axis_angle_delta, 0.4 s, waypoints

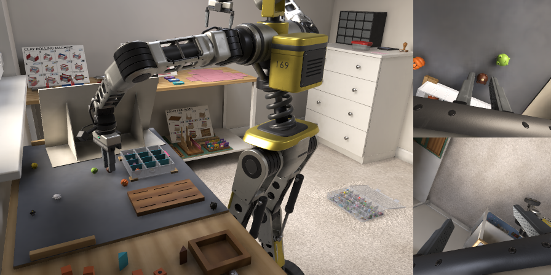R 586 -317 422, 15 0 -99, -88 -45 -13, 110. L 304 493 34, 0 1 -100, 100 -9 0, 28. Base. Camera -655 995 551, 66 -66 -37, -70 -71 1

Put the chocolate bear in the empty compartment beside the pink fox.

left position: 0.0 0.0 0.1; rotation: -0.73 -0.68 0.05 0.5; gripper: 1.8
base: 0.0 0.0 0.0
